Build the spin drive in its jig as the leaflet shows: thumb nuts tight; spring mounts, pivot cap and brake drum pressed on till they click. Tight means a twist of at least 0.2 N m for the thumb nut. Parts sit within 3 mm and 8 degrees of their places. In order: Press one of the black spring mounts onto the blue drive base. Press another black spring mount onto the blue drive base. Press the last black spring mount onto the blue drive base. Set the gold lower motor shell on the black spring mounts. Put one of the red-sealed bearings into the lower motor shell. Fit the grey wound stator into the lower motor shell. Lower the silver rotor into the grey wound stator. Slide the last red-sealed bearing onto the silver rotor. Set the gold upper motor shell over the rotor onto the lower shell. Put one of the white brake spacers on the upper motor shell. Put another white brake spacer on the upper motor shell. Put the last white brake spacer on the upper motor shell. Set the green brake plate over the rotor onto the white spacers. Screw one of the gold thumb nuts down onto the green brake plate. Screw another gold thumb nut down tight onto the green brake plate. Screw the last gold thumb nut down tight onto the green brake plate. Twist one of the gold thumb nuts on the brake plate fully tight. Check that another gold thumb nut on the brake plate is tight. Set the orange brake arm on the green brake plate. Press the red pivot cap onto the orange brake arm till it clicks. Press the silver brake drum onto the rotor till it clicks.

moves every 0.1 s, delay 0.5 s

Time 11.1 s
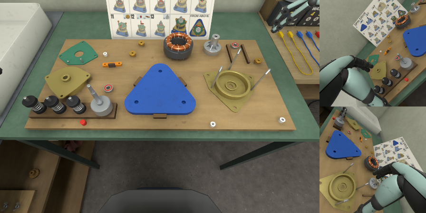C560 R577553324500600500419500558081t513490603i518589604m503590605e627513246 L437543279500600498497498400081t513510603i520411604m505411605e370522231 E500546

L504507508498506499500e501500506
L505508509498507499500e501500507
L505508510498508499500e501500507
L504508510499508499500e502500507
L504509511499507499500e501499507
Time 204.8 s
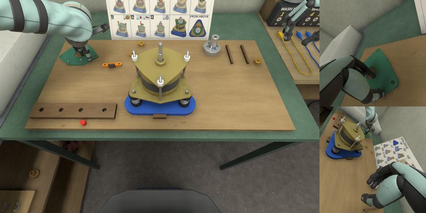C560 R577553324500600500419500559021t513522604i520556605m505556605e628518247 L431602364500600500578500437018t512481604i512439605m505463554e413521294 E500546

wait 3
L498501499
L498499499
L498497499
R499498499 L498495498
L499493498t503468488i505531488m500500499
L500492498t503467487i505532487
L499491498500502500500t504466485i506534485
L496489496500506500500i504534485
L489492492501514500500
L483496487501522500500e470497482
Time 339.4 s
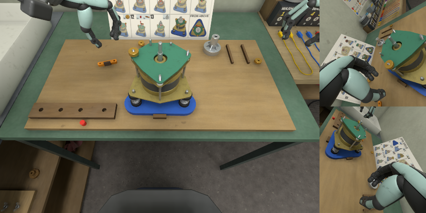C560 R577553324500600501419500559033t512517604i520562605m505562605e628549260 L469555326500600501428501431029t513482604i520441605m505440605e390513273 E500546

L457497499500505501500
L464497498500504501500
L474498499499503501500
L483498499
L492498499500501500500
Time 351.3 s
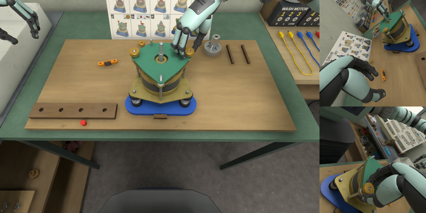C560 R519563325501600500411501455019t512523605i520555605m505554605e594536294 L427553326500600500417500444029t513482604i520441605m505440605e375518249 E500546

R501499498500555500500
R500499498501556500500
R500499498501556500500
R500499498501556500500
R499499499501556499500
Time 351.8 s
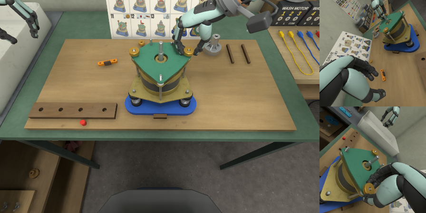C561 R519563325501600500410501543018t510524604i520554605m505554605e606526285 L427553326500600500417500444029t513482604i520441605m505440605e375518249 E500546

R499499499500556499500
R500499499500556499500
R500499499500556499500e435466492
R500499499500554498500t503515496i499492498m500493498e433469485
R500499499501544498500t501505499i500497499m500498499e438476481
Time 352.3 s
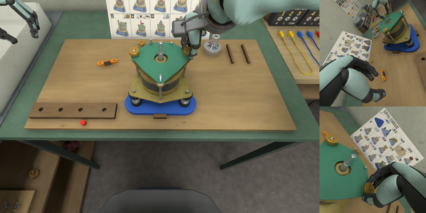C561 R519563324499600499494501600018t512524604i520555605m504554605e594508286 L427553326500600500417500444029t513482604i520441605m505440605e375518249 E500546

R500499500501530499500t500499500i500501500m500501500e452484482
R501498500501505500500t500499500i500501500m500501500
R501498499500481500500t500498500i500502500m500501500
R502499499500462500500t500498500i500502500m500501500
R502499500500449500500t500497500i500502500m500502500
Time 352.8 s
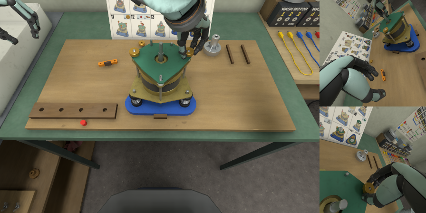C560 R519563325499600499583501555018t512524604i520555605m504553605e562489283 L427553326500600500417500444029t513482604i520441605m505440605e375518249 E500546

R501499499500444500500t500498500
R501499498500443501500i499500500
R501498499500443501500
R502498499500443501500t501500500i500499500m501501500e559537500
R502499499500443501500i501500500
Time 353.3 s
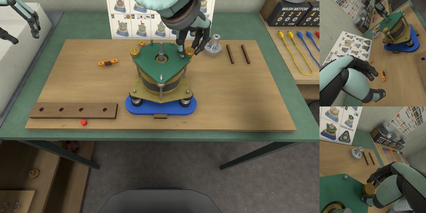C560 R519563325500600500580500561023t512521605i520558605m504556605e559485279 L427553326500600500417500444029t513482604i520441605m505440605e375518249 E500546

R501499499500443501500
R502499500500443501500
R502499501500443501500
R501499501499443501500
R500499500499443501500
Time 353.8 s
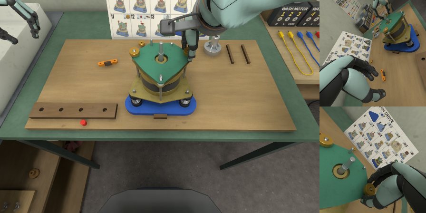C560 R519563324501600499484501599026t512519605i519559605m504558605e592499281 L427553326500600500417501444029t513482604i520441605m505440605e375518249 E500546

R499499499499443501500
R499498498499444501500
R500498498499454501500
R500499498499467501500t500503500i500497500m500497500e473520519
R500499498499482500500t500505500i500495500m500495500
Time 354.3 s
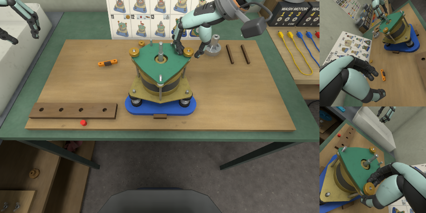C560 R519563325502600501405501532027t513519605i520559605m505559605e605517283 L427553326500600501417500444029t513482604i520441605m505440605e375518249 E500546

Rt500505500i500495500e491509506
Rt500505500i500495500m500495500
Rt500505499i499498499m500498499
Rt501512496i499495498m500495497
Rt502520493i498492497m500492496
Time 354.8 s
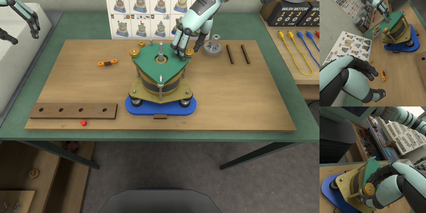C560 R519563325499600501416500445026t513520605i520558605m505558605e593530294 L427553326500600500417500444029t513482604i520441605m505440605e375518249 E500546

Rt502520493i499491497m500491496
R500498499500502500500t502520493i499490497m500490496
R500498498500512500500
R501498498500525500500i498490497
R501498498500540500500
R501498499500551500500
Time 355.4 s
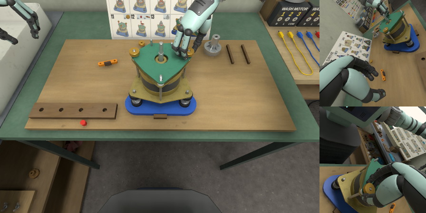C560 R519563325500600500419500441019t513524604i520555605m505555605e591532295 L427553326500600500417500444029t513482604i520441605m505440605e375518249 E500546

R501498499501556500500
R501498499501557501500
R501499499500557501500
R501499499500557501500
R500498499501557500500
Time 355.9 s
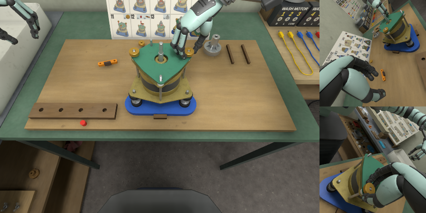C560 R519563324501600500403501475018t512524604i521554605m506555605e599530291 L427553326500600500417500444029t513482604i520441605m505440605e375518249 E500546

R500498499501557500500e468464505
R500498499501557500500
R500498499500558499500
R501498499500558499500t504520493
R501499499501558499500
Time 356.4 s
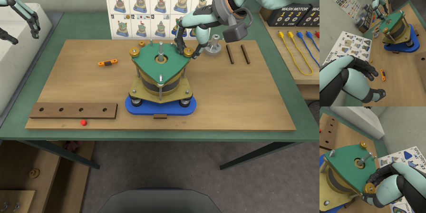C560 R519563325500600499432501573018t512524604i521554605m506555605e605516282 L427553326500600500417500444029t513482604i520441605m505440605e375518249 E500546

R501499499501558498500
R501499499500555498500t504515495i498493498m499493497
R501499499500545499500t501505499i499497499m500498499e445486489
R501499499500533499500t500499500i500500499m500501500e452487485
R501498499501518499500t500499500i500501500
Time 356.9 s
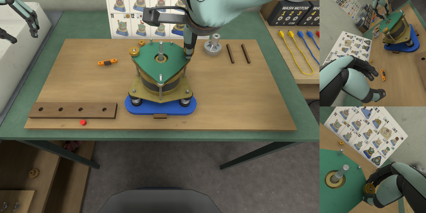C561 R519563324498600499533502594018t511524604i521554605m506555605e582496284 L427553326500600500417500444029t513482604i520441605m505440605e375518249 E500546

Rt500498500i500501500m500502500
Rt501498500i500502500m500502500
Rt501497500i500502500m500502500
R501499499500498500500m500501500
R501499499500488500500
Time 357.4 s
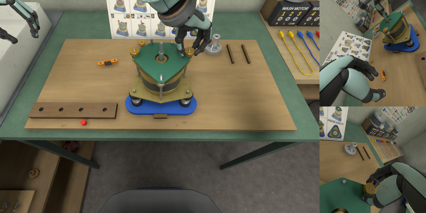C560 R519563325499600499595501532020t511523604i520555605m506556605e552485278 L427553326500600500417500444029t513482604i520441605m505440605e375518249 E500546

R501499499500475500500t500498500
R502499499500460500500
R502499499500449500500
R502499498500444500500
R501499499500443500500
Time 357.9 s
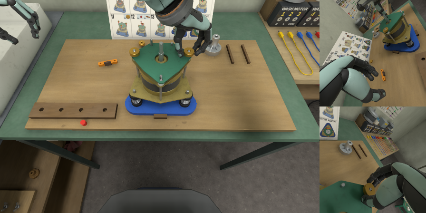C560 R519563325500600500596500529025t512520604i521558605m506559605e550484278 L427553326500600500417500444029t513482604i520441605m505440605e375518249 E500546

R501500499500443501500t499500500
R502500499500443501500
R502500499500443501500
R502500499500443501500t500501500
R501500500500443501500
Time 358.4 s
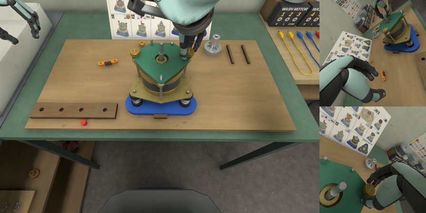C560 R519563325500600500547500588027t512519604i521558605m506559605e572487280 L427553326500600501417501444029t513482604i520441605m505440605e375518249 E500546

R500499500500443501500i500499500
R500499500499443501500
R501500500499443501500
R501499499499443501500i500501500
R500499499499444501500
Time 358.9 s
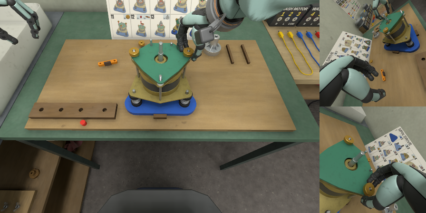C560 R519563324501600500443501582027t511519604i521558605m505559605e601507280 L427553326500600500417500444029t513482604i520441605m505440605e374518249 E500546

R499499499499454501500
R499499498499467500500t501502500i499498500m500498500e473518518
R500499498500482500500t501504500i499496500m500495500
Re493509505
Rt501499500i500496500m500495500
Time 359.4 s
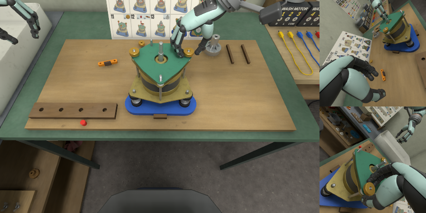C560 R519563325501600501401501489026t512520604i521558605m506559605e601524288 L427553326500600500417500444029t513482604i520441605m505440605e375518249 E500546

Rt501502500i500499500m500499500
Rt501510498i500496499m500496498
Rt502519495i499493498m499493497
Rt502520494i499492497m499491496
R501499498500502500500t502520493i499491497m499490496
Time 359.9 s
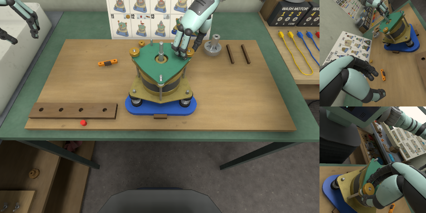C560 R519563325499600500419500441022t512521604i520556605m506556605e592531295 L427553326500600501417501444029t513482604i520441605m505440605e375518249 E500546

R501499498500512500500t501519494i499490497
R501499499500525500500
R501499499500539499500
R501499499500551500500
R501499499501556500500
R501499499501557500500
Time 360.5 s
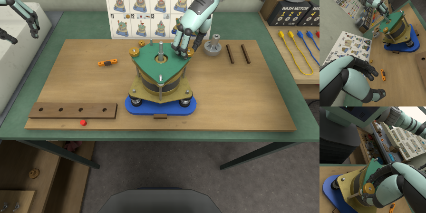C561 R519563324500600500419500442018t513523604i520555605m505554605e592531295 L427553326500600500417500444029t513482604i520441605m505440605e375518249 E500546

R501499499500557501500
R501499499500557501500
R501499499501557500500t505519494
R501499499501557500500
R500499499501558500500e457462507
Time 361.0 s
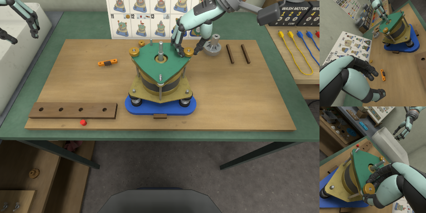C560 R519563325501600500401501516018t511523604i521554605m504554605e604526286 L427553326500600500417501444029t513482604i520441605m505440605e375518249 E500546

R500499499500558500500
R500499499500557499500
R500499499500558498500
R501499499501558498500
R501499499501556498500t504515496i498493498m500493498
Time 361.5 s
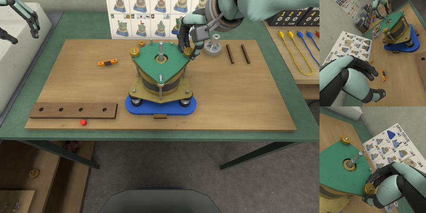C560 R519563325500600499468501595018t511523604i521554605m504554605e599509283 L427553326500600500417500444029t513482604i520441605m505440605e375518249 E500546

R501499499500545499500t501505499i499498499m500498499e445486489
R501499499500530499500t500499500i500501500m500501500e455488486
R501499499501506499500t500499500m500501500
R501499499501481500500t501498500i500502500m500501500
R502500499500461500500t501497500i500502500m500502500
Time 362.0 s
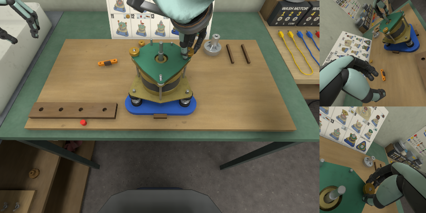C560 R519563325499600499570501571018t511523604i521554605m504554605e568490283 L427553326500600500417500444029t513482604i520441605m505440605e375518249 E500546

R502500499500449500500
R501500499500444500500t499498500
R501499499501442500500t498498500
R501499499501442500500
R502500499500442500500t498498500
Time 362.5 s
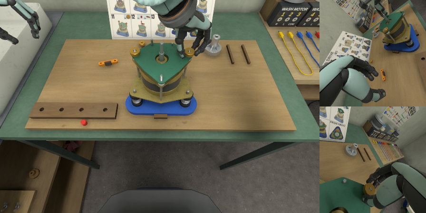C560 R520563325499600500589501546022t511522604i521556605m504556605e555484278 L427553326500600500417501444029t513482604i520441605m505440605e375518249 E500546

R502500499500442500500
R502500499500443501500t500501500
R502500500500443501500
R501500499500442501500
R499499498500442501500
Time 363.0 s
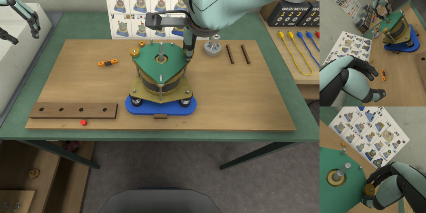C560 R519563325500600499506501600025t511519604i521557605m504558605e586495281 L427553326500600500417501444029t513482604i520441605m505440605e375518249 E500546

R498499498500442501500i501498500m501501500
R499500499500442501500
R500500499500444501500i500499500e470520526
R501499499499454501500t501500500i499501500m500501500e469514522
R501499499499467500500t502502500i498498500m501498500e473521519
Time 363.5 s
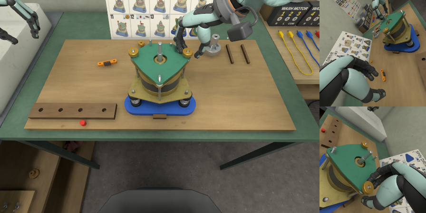C560 R519563325501600500414501552026t510520604i521559605m504557605e605514281 L427553326500600500417500444029t513482604i520441605m505440605e374518249 E500546

R501499499500482500500t502504500i499496500m501496500
hold
Rt501499500i500501500m500496500
Rt501504499i499499499m500499499
Rt502512498i499495499m500495498
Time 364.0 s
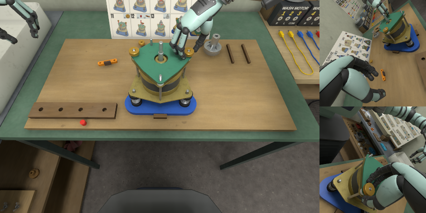C561 R519563324499600500411499455025t511520604i521557605m505558605e595527292 L427553326500600500417500444029t513482604i520441605m505440605e375518249 E500546

Rt502519495i499491498m499492497
Rt502519495i499490498m499491497
R501499498501501500500t502519494i499489497m499490496
R501500498501511500500
R501500499500525500500i498489497
R502499499500540499500
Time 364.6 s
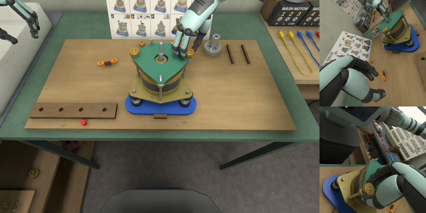C560 R519563325499600500419499441021t512522604i520556605m506555605e592531295 L427553326500600500417501444029t513482604i520441605m505440605e375518249 E500546

R502500499500552500500
R501500499500557501500
R501500499500557501500
R501500499500557500500
R501500499500557500500t505519493m501492497
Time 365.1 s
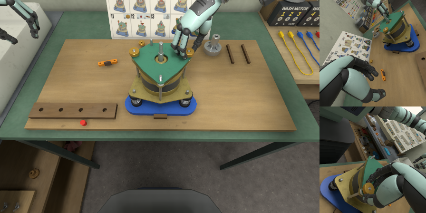C560 R519563325500600500410500457018t511524604i521554605m504553604e596530293 L427553326500600500417501444029t513482604i520441605m505440605e375518249 E500546

R500500499501557500500
R500499499501557500500
R500499499501557500500
R500499499501558499500
R500499499500558499500
